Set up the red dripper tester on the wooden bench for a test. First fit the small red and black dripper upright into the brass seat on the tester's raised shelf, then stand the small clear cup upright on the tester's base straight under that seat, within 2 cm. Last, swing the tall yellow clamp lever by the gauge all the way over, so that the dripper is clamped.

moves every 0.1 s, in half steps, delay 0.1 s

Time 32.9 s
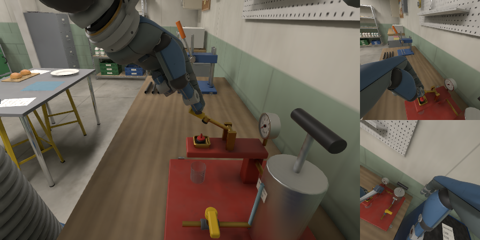C528 R504494278500600500600500502154t526483696i537667699m507668700r478668694e380364268 L508548351554584495492500400000t525437698i531419700m511428601r481431590e420433395

L474552501500486506500t501497498i500500499
L480548501500488506500t501496498i501501499m500499499r500499499
L486536500500492504500t501499499i500499500m500501502r500501502
L490524502500494502500m500502506r500502505
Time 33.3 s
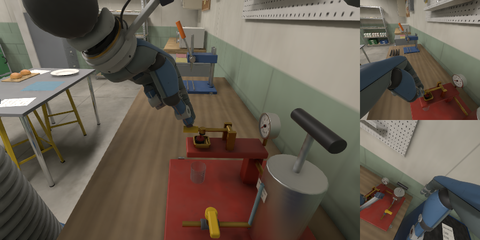C528 R504494278500600500600500502154t526483696i537667699m507668700r478668694e380364268 L504557351551586500500500400000t525437697i531416700m511427599r481430588e420441391

Lm500502507r500503506
Lt501496499i501506498m500501508r500502507
L496504502t501495499i501507498m500501507r500502506
Lm500501506r500501505
